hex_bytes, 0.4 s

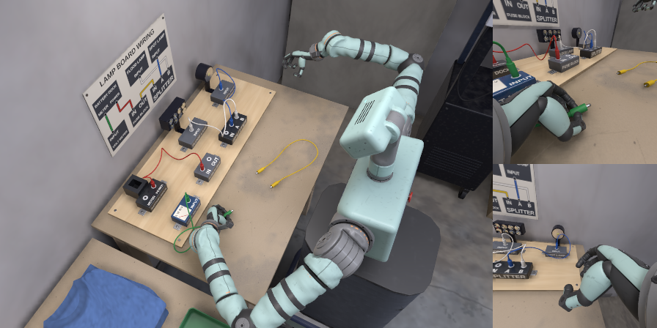R 161 1036 1155, -44 82 -36, -63 0 77, 24, tips 13 14 90, 14 64 91, 5 37 62. L -68 1236 655, 59 72 36, 52 0 -85, 1, tips 15 -29 90, 15 -48 92, 5 -37 57. Base. Camera 2120, 0 82 58, 100 0 0

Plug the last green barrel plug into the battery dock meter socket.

800800800800800800B5580080080080080080080080080094877A5C982960897DFFF7E588A8827D879E8888017FF7E0800800800
